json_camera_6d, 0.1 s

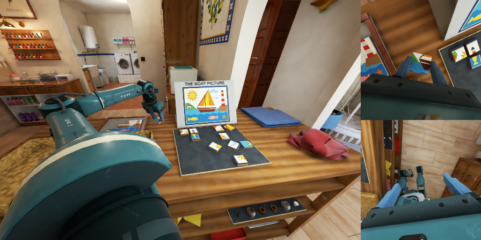R 392 85 -57, 0 87 50, 55 42 -73, 110. L -130 -12 706, 15 68 72, 88 24 -41, 49. Base. Head 57 30. Camera 443, 0 -87 -50
{"right": {"position": [0.392, 0.085, -0.057], "rotation": [0.838, -0.272, 0.472, 0.545, 0.419, -0.726], "gripper": 0.110}, "left": {"position": [-0.130, -0.012, 0.706], "rotation": [0.450, -0.698, 0.557, 0.880, 0.239, -0.411], "gripper": 0.049}, "base": [0.000, 0.000, 0.000], "head": [0.994, 0.523]}

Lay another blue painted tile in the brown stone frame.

{"right": {"position": [0.392, 0.085, -0.057], "rotation": [0.838, -0.273, 0.472, 0.545, 0.419, -0.726], "gripper": 0.110}, "left": {"position": [-0.196, -0.016, 0.712], "rotation": [0.337, -0.724, 0.602, 0.934, 0.178, -0.309], "gripper": 0.043}, "base": [0.000, 0.000, 0.000], "head": [0.994, 0.523]}
